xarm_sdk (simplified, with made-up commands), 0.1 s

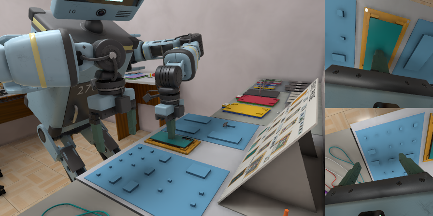R 467 -229 865, 0 0 -100, 0 100 0, 100. L 481 1 780, 1 0 -100, 0 100 0, 0. Base. Camera 855 -558 1098, -56 77 -31, 82 58 -5
right.set_servo_cartesian([467.4, -228.6, 864.9, 179.8, 0.0, 180.0])
right.set_gripper_position(769)
left.set_servo_cartesian([480.6, 1.1, 779.8, -179.9, 0.3, 179.9])
left.set_gripper_position(0)
base.move(0.0, 0.0, 0.0)

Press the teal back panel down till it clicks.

right.set_servo_cartesian([467.6, -228.6, 864.8, 179.8, 0.0, 180.0])
left.set_servo_cartesian([479.3, 3.0, 767.8, -179.9, 0.2, 179.9])
